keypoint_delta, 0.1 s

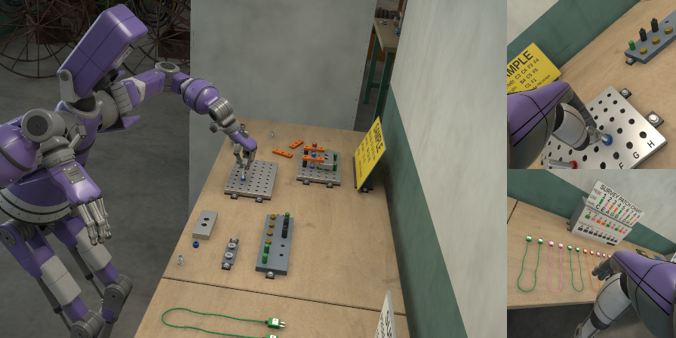R -308 636 872, 0 100 0, 76 0 -65, 96, tips 15 -12 123, 21 106 124, 4 106 125, -13 107 122. L 26 870 1602, 0 100 1, -97 -1 24, 0, tips 16 -38 124, 16 -56 125, 7 -44 65, -10 -41 57. Base. Camera 954, 3 48 88, 100 -7 0

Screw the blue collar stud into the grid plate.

R500500500t500500500 L501500502498500507499500490t499487495i503515494m500499497r500500500 B500500500
